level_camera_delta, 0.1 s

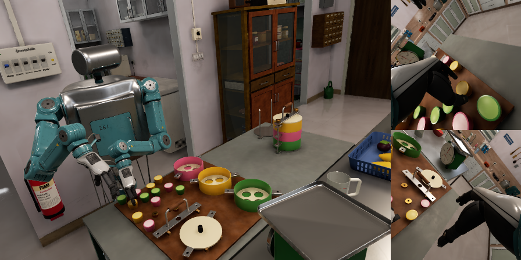R -368 491 739, 0 100 0, 77 0 -64, 96, tips 15 -12 123, 21 106 124, 4 106 125. L -350 657 891, 0 100 0, -51 0 86, 33, tips 15 -14 124, 15 -80 125, 6 -44 74. Base. Camera 714, -4 38 92, 99 11 0

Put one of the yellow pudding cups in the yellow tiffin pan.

R500500500 L500512500500500500492t500494500i500505500m500500500
